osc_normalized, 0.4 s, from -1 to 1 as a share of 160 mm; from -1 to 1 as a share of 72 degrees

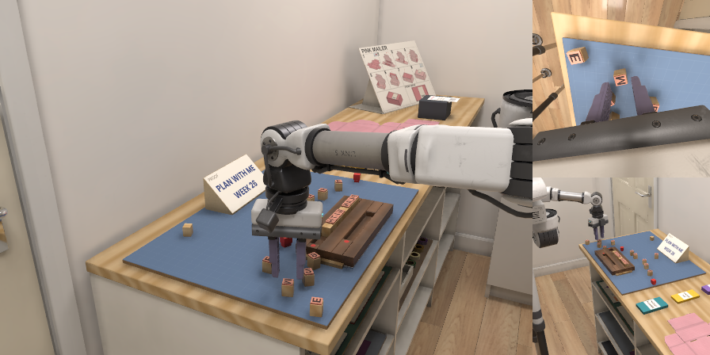R 588 244 57, 0 0 -100, 95 31 0, 31. Base. Camera 286 883 498, 44 -82 -36, -89 -46 -2

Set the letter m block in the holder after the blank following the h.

[0.002, 0.001, -0.102, 0.000, 0.000, -0.005, 0.44, 0.000, 0.000, 0.000]
